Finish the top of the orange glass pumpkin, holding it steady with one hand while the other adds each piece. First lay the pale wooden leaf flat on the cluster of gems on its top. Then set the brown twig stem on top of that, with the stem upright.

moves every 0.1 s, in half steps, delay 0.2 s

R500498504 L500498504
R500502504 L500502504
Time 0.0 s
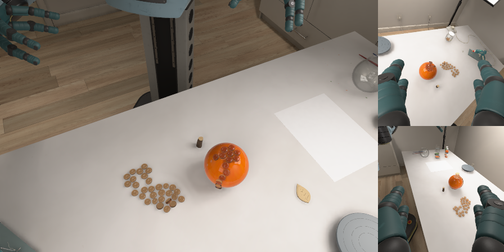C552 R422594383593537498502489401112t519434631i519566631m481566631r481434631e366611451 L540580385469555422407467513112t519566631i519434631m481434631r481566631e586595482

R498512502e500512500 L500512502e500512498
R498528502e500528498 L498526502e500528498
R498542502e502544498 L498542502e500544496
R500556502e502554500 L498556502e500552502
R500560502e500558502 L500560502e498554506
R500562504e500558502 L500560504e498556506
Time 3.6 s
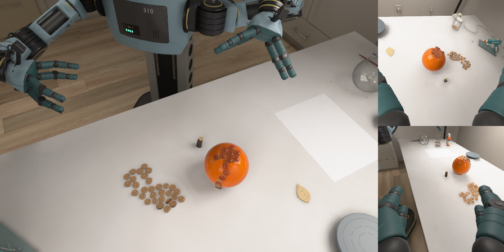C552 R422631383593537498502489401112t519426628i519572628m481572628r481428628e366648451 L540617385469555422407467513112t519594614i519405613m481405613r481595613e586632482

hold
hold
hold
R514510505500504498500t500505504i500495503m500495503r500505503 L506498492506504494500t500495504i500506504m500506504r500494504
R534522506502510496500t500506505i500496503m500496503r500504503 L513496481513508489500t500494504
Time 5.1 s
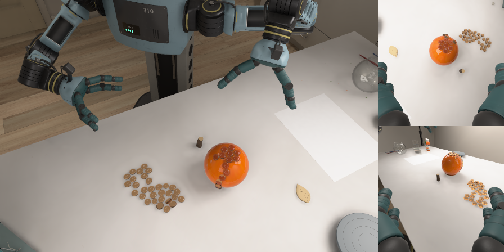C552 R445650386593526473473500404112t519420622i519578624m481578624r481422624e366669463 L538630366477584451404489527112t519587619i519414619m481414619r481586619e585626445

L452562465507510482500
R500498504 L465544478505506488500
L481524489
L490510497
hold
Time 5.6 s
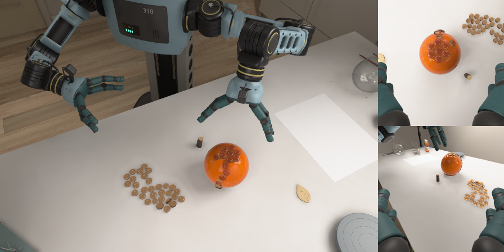C552 R446650385593525473472500404112t519417620i519583621m481583621r481417621e366669463 L528645358485591460406499534112t519587619i519414619m481414619r481586619e580630432

hold
hold
hold
L500498502
hold
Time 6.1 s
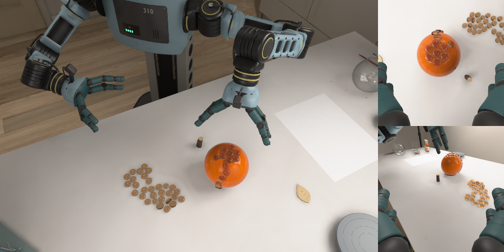C552 R446650386593525473472500404112t519417620i519583621m481583621r481417621e366669463 L528646357486591460406500534112t519587619i519414619m481414619r481586619e580630432

R498500504 L500496504
hold
hold
hold
hold
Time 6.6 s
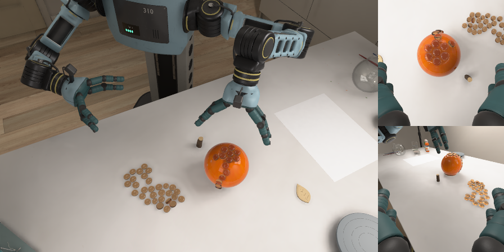C552 R446650386593525473472500404112t519417620i519583621m481583621r481417621e366670464 L528645357486591460406500534112t519587619i519414619m481414619r481586619e580630432

L498510496
L497524490
L495544482
R500498502 L494556476
L492564473
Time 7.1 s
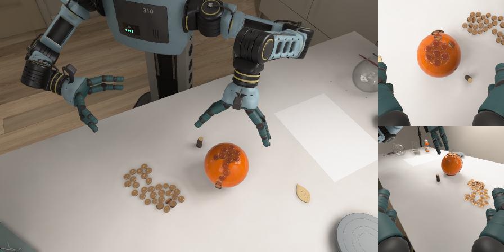C552 R445650386593525473472500404112t519417620i519583621m481583621r481417621e366670464 L528648356486591460406500534112t519587619i519414619m481414619r481586619e580631432

L492564473
L492558475
L493550480
L493544482
L493542484
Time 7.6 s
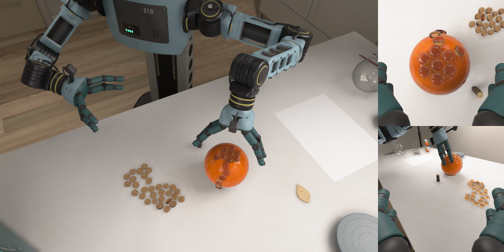C552 R446650386593525473472500404112t519417620i519583621m481583621r481417621e366669464 L526661350486591460406500534112t519587619i519414619m481414619r481586619e579633430

L493538486
L493532490
L496518494
L498508498
hold
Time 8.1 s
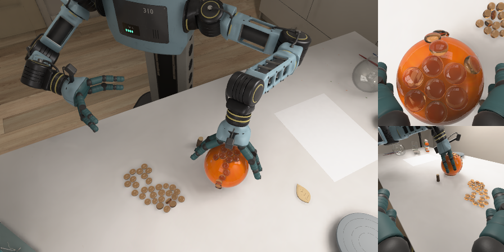C552 R446650386593525473472500404112t519417620i519583621m481583621r481417621e366669464 L525670346486591460406500534112t519587619i519414619m481414619r481586619e578635428

Li500500499
hold
Lt500496501i500498498m500505502r500495502
L498500502t500490506i500498499m500511507r500489507
L498502502t500489506m500511507r500489507
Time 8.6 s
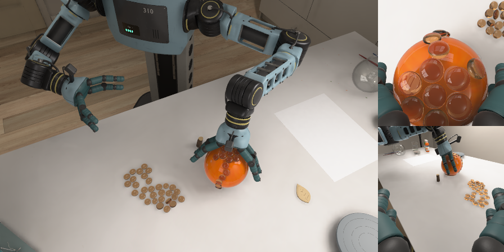C552 R446650386593525473472500404112t519417620i519583621m481583621r481417621e366669464 L525671346486590460406500533112t519587619i519415619m481414619r481586619e578635428

Lt500489508m500511507r500489507
Lt500487508m500514508r500486508
Lt500488506m500514506r500486506
Lt500498501m500501500r500487504
Lt500495502i500504503m500506503r500497501
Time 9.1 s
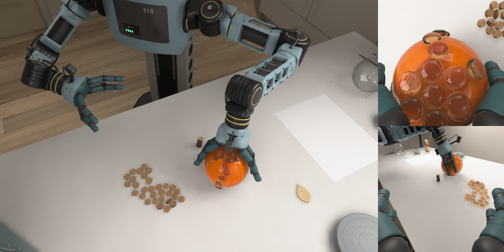C552 R446650386593525473472500404112t519417620i519583621m481583621r481417621e366669464 L525671346486590460406500534112t519572628i519412617m481428628r481571629e578635428

L500502500t500493503i500509506m500510504r500497502
Lt500492503r500498501
Li500505503r500495502
Li500499500m500510504r500495502
hold
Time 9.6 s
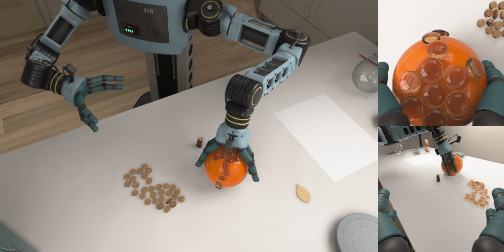C552 R446650386593525473472500404112t519417620i519583621m481583621r481417621e366669464 L525670346485590460406500534112t519569629i519418622m481430629r481567630e578635428

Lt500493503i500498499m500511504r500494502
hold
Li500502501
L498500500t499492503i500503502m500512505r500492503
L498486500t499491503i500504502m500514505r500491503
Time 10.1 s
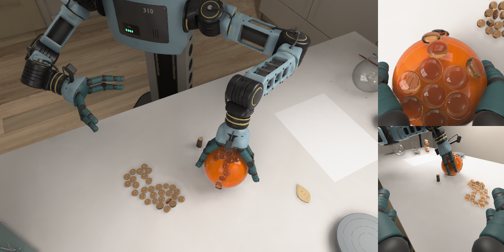C552 R446650386593525473472500404112t519417620i519583621m481583621r481417621e366669464 L525670346485591460406500534112t519569630i519416620m481430629r481567630e578635428

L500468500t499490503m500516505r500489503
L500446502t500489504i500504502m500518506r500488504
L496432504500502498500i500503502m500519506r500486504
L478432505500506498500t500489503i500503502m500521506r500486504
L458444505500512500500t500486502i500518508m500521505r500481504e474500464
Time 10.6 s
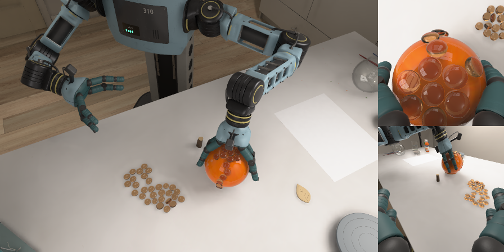C552 R446650386593525473472500404112t519417620i519583621m481583621r481417621e366669464 L525665346486591460406500534112t519565631i519419622m481432629r481564631e577635427

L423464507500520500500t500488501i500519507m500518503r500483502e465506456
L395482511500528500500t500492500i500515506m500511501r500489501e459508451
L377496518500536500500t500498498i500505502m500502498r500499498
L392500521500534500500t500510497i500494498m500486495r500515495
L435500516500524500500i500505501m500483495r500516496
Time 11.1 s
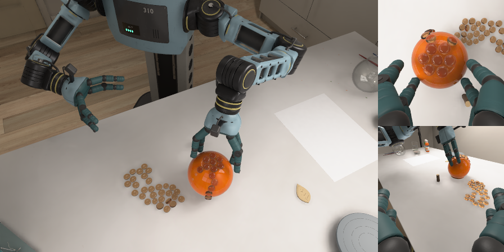C552 R446650386593525473472500404112t519417620i519583621m481583621r481417621e366669464 L511656347481591463411500545094t519547634i519437630m481456635r481542635e569636417

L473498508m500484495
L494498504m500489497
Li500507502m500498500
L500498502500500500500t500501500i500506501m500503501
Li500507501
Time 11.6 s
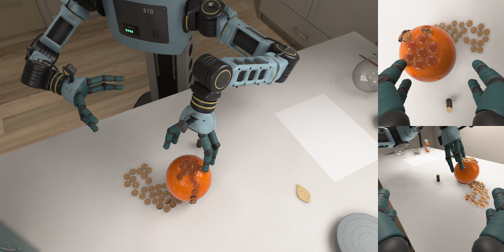C552 R446650386593525473472500404112t519417620i519583621m481583621r481417621e366669464 L500656349477591465418500557103t519557631i519439630m481438630r481557631e566637414

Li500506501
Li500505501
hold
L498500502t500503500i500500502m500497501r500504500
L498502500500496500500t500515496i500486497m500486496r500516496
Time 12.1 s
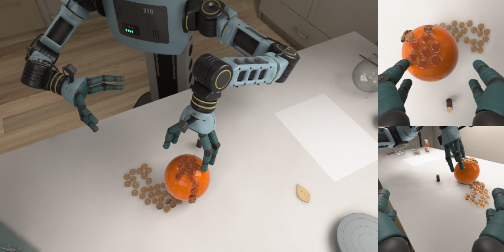C552 R446650386593525473472500404112t519417620i519583621m481583621r481417621e366669464 L501656349477591465418500557099t519558631i519443631m481441631r481558631e566637414

L496502496500488500500t500524489i500472488m500476489r500525489
L497504492500482500500i500470485
L497506490500476500500i500483490m500486492
L497506490500474500500i500495496
L497506488498474500500
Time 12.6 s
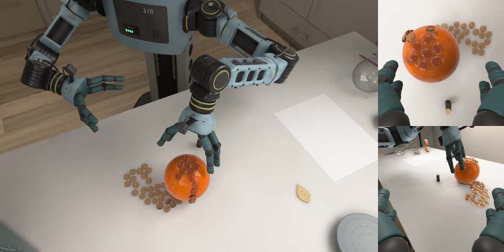C552 R446650386593525473472500404112t519417620i519583621m481583621r481417621e366669464 L500657348479591464414500551112t519581622i519418621m481421623r481580623e565637413

L499506488498474500500i500502501
L497506488498474500500
L497506488500474500500
L497506488500474500500
L497510488498474500500
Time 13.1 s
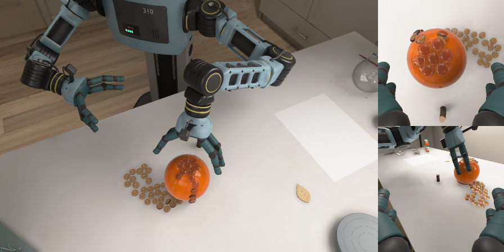C552 R446650386593525473472500404112t519417620i519583621m481583621r481417621e366669464 L500659345486591460406500533112t519581621i519417620m481417620r481583620e562638411

L497514486498474500500
L497520484498478500500
L495528482500484500500
L495536482
L497538484
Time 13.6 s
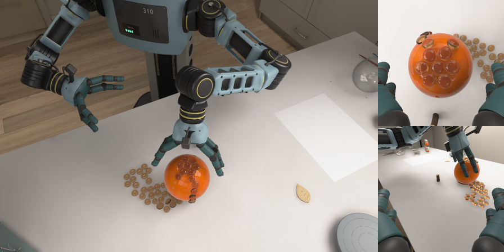C552 R446650386593525473472500404112t519417620i519583621m481583621r481417621e366669464 L500662341494591458401500515112t519581621i519417620m481417620r481583620e558639409

L497536486
L499530488498500500500
L499520492
hold
hold
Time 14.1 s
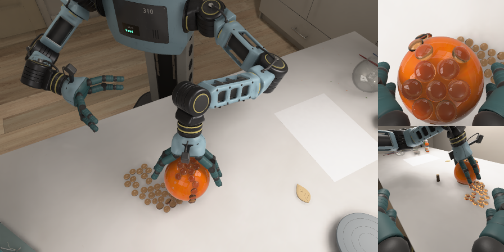C552 R446650386593525473472500404112t519417620i519583621m481583621r481417621e366669464 L499670337495591458401500512112t519581621i519417620m481417620r481583620e557642408

hold
L500500502t500490507m500510507r500490506
L500502502t500488508m500513508r500488508
Lt500488508
Lt500488505m500513506r500488507
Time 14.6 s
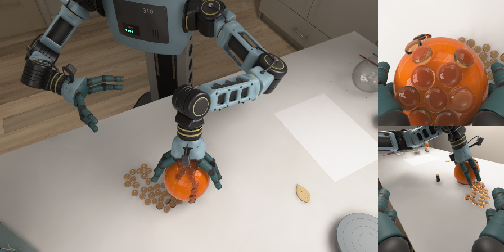C552 R446650386593525473472500404112t519417620i519583621m481583621r481417621e366669464 L499671337495591458401500512112t519578624i519417620m481420623r481580623e557642408

Lt500502499m500499500r500488505
Lt500499500i500502501m500499500r500499500
Lt500493503i500513507m500512504r500490503
L500500500t500485505i500519509m500523507r500484505
Lt500491504i500510506m500515506r500490504
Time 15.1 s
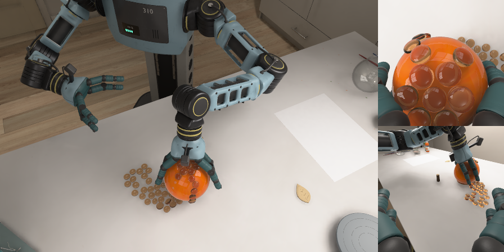C552 R445650386593525473472500404112t519417620i519583621m481583621r481417621e366669464 L499671337495591458401500512112t519571628i519418621m481426627r481570629e557642408

Lt500492503i500502501r500491503
Lt500492503i500498499m500515505r500489504
Lt500491503m500517505r500487504
Lt500490504i500502501m500519506r500486505
Lt500490503i500505502m500519505r500485504
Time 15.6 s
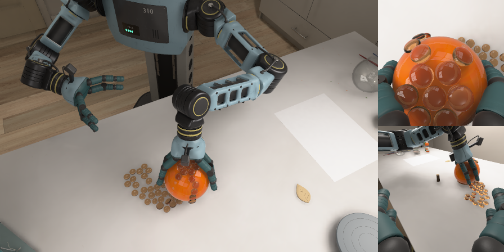C552 R446650386593525473472500404112t519417620i519583621m481583621r481417621e366669464 L499670337495591458401500512112t519567630i519427626m481430628r481567630e557642408

Lt500489504i500506503m500521506r500484505
L500500500t499488504m500523507r500482505
L500486502t499487504i500506503m500524507r500481505
L498470504500504500500t499486504i500506503m500526507r500480505
L491460515500514500500t500485504i500508503m500528507r500479505
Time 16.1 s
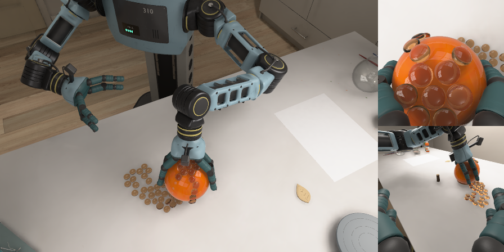C552 R446650386593525473472500404112t519417620i519583621m481583621r481417621e366670464 L499670337494591458401500512112t519566630i519428626m481430628r481565631e557642408

L484460529500528500500i500509503m500530507r500477504
L478470539500540500500t500484504i500510504m500532507r500476505
L473482540500546500500t499483504i500511504m500534507r500475505
L471492542500548500500
L471496544500548500500m500536508r500475505
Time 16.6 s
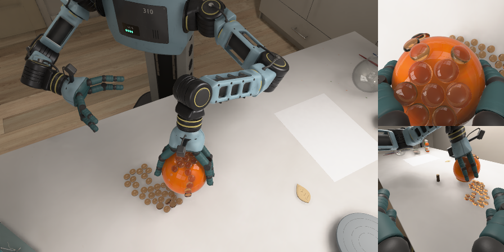C552 R446650386593525473472500404112t519417620i519583621m481583621r481417621e366669464 L496664341488591459404500529112t519564631i519429627m481430628r481563631e559640409

L471498544500548500500
L471498546500548500500
L473498546500548500500
L473496546500548500500i500510504m500537508
L473496546500548500500
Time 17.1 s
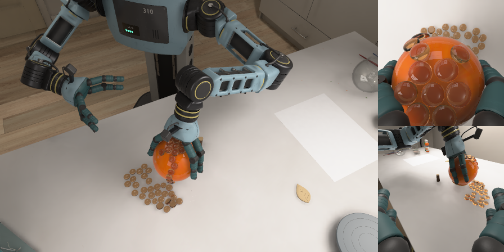C552 R446650386593525473472500404112t519417620i519583621m481583621r481417621e366669464 L490664350475591466421500561112t519563631i519429627m481430628r481563631e562640411

L473496546502548500500i500509503m500538508
L473498546502548500500
L473498546502548500500
L473498546500546502500m500539507
L473496548500546502500
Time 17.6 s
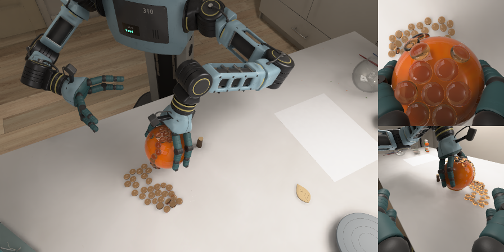C552 R446650386593525473472500404112t519417620i519583621m481583621r481417621e366669464 L484664360465591477447500585112t519563631i519429626m481430628r481563631e563641412

L473496548500548500500
L473498548500548500500m500540508
L473498548500548500500
L473502548502546500500
L479512541502538500500m500541507
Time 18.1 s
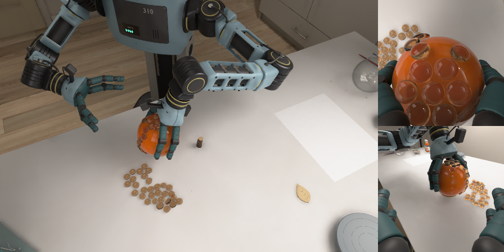C552 R446650386593525473472500404112t519417620i519583621m481583621r481417621e366669464 L478664370459591491480501598112t519563631i519429626m481430628r481563631e561642411

L484524531500526500500
L491532517500516500500
L495534510
L500524504
hold
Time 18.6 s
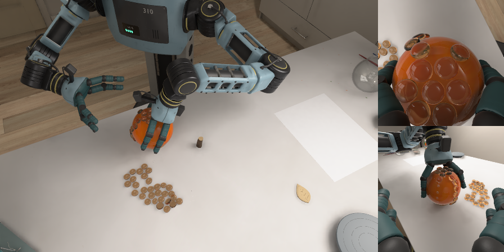C552 R446650386593525473472500404112t519417620i519583621m481583621r481417621e366669464 L474668377458591501503500600112t519563631i519430626m481430628r481563631e560644411

hold
hold
L500498502500500500500
hold
hold
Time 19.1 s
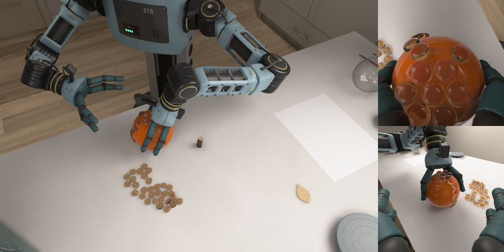C552 R446650386593525473472500404112t519417620i519583621m481583621r481417621e366670464 L474670377457590502504500600112t519563631i519429626m481430628r481563631e561644411

hold
L500498502500500500500
Lt499483504m500542507r501476504
hold
hold
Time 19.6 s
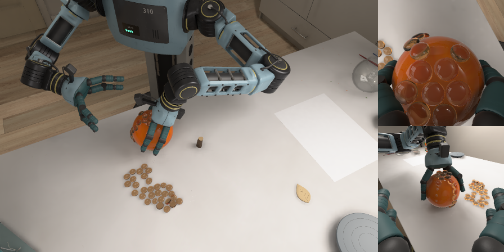C552 R446650386593525473472500404112t519417620i519583621m481583621r481417621e366669464 L474670377457590502504500600112t519563631i519429626m481430628r481563631e561644411

Lt499484504m500540507r501477504
Lt500492502i500504502m500518506r500489503
Lt500501500i500499500m500499500r500501500
Lt500502500i500498500m500498499r500503500
Lt500504499i500496499m500496497r500504499
